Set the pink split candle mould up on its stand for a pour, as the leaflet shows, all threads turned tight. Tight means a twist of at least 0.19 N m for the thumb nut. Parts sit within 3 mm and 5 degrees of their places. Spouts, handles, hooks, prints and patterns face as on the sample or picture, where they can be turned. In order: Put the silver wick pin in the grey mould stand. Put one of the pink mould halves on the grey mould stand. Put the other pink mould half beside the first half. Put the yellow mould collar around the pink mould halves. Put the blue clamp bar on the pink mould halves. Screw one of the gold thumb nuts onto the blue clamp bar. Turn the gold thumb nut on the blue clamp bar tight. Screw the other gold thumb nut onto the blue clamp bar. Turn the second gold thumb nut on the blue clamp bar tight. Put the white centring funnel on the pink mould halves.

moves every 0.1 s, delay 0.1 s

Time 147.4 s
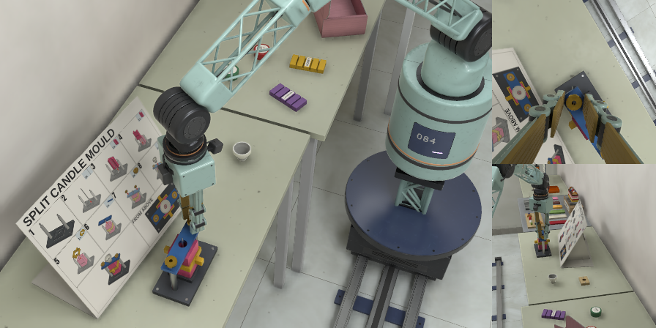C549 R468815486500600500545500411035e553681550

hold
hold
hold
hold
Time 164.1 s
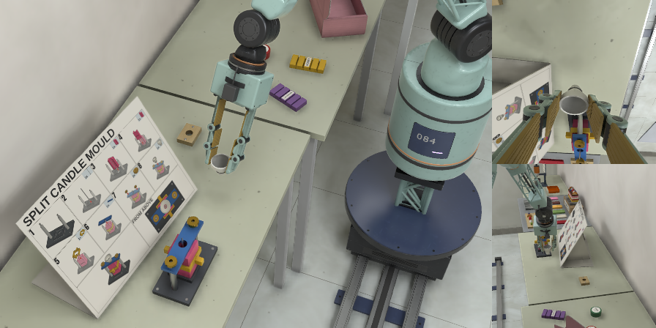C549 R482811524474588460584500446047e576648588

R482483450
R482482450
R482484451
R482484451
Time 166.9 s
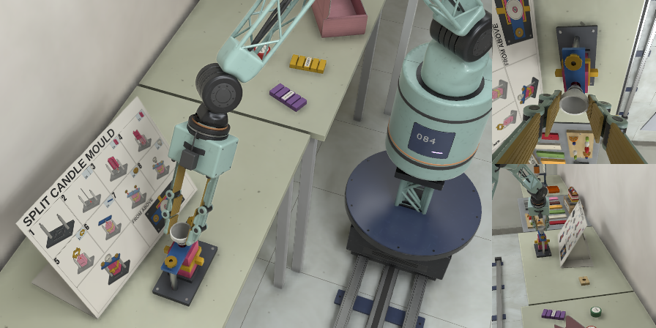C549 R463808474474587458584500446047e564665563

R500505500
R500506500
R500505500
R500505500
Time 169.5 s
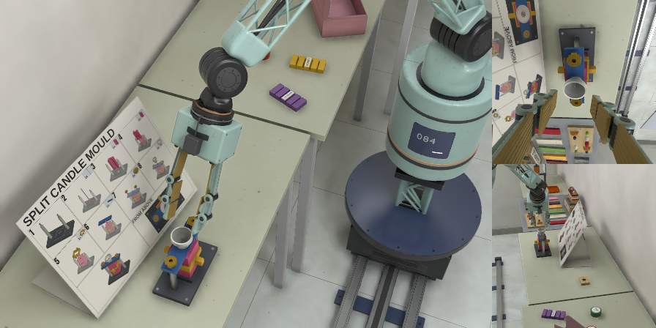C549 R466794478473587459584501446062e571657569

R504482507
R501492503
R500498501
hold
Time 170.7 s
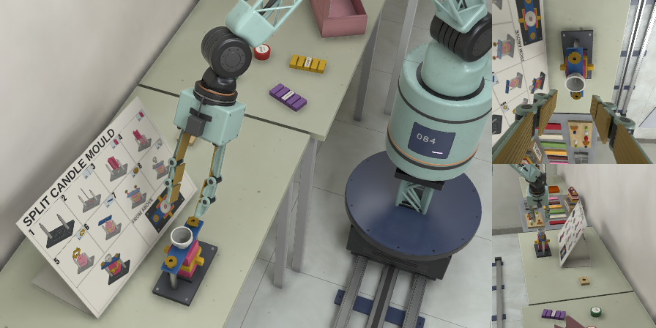C549 R467789480473587459584500446062e574655571

done
